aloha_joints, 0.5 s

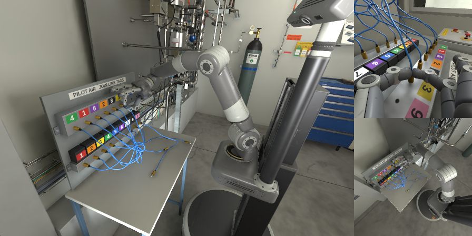R joints -30 27 -49 96 -62 -111 92, 640 178 1033, 15 88 -45, -4 47 88, 0, tips 0 -15 159, 30 96 176, 0 7 162, -30 96 175. Torso joints 561. Camera 96 750 1353, 36 -82 -45, -90 -43 6
[-0.527, 0.474, -0.849, 1.675, -1.085, -1.943, 1.612, 0.00, 0.000, -0.015, 0.159, 0.030, 0.096, 0.176, 0.000, 0.007, 0.162, -0.030, 0.096, 0.175, 0.561]

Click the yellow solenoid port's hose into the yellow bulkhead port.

[-0.608, 0.408, -0.941, 1.732, -1.155, -1.880, 1.581, 0.26, 0.000, -0.033, 0.160, 0.030, 0.125, 0.157, 0.000, 0.031, 0.160, -0.030, 0.125, 0.157, 0.561]
